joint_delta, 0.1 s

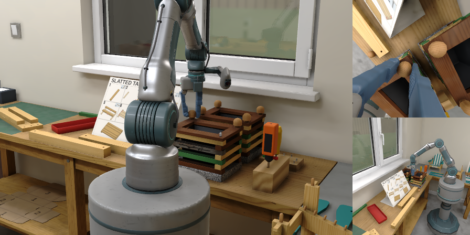R joints 3 27 101 -1 51 157, 571 -31 186, 0 -1 -100, 34 -94 0, 30. Torso joints 133. Base. Camera -1130 -325 647, 94 21 -27, 22 -98 0

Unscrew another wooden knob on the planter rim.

R497504492505505265490 B500500500
